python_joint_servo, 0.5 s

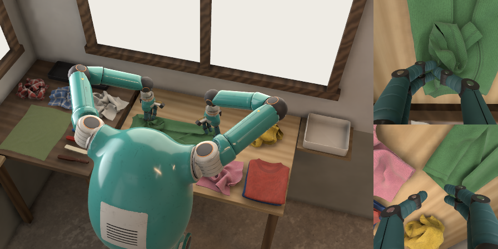R joints 110 66 -96 121 92 -70 27, 417 -160 859, 0 0 -100, 64 77 0, 30, tips 0 -24 146, 12 23 147, -12 23 147. L joints 100 60 -92 106 85 -68 63, 480 169 799, 3 0 -100, -100 9 -3, 0, tips 0 4 142, 12 -7 144, -12 -7 145. Torso joints 429. Base. Camera -854 -470 2407, 63 21 -75, 30 -95 -2
right.servo_j([1.927, 1.155, -1.671, 2.109, 1.600, -1.214, 0.466])
right.gripper.move(0.030)
right.move_thumb(0.000, -0.024, 0.146)
right.move_index(0.012, 0.023, 0.147)
right.move_middle(-0.012, 0.023, 0.147)
left.servo_j([1.750, 1.055, -1.614, 1.849, 1.492, -1.185, 1.108])
left.gripper.move(0.000)
left.move_thumb(0.000, 0.004, 0.142)
left.move_index(0.012, -0.007, 0.144)
left.move_middle(-0.012, -0.007, 0.145)
torso.move(0.429)
base.move(0.000, 0.000, 0.000)

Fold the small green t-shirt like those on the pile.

left.servo_j([1.760, 1.116, -1.619, 2.045, 1.346, -1.181, 1.288])
left.move_thumb(0.000, -0.011, 0.134)
left.move_index(0.012, 0.006, 0.138)
left.move_middle(-0.012, 0.008, 0.138)
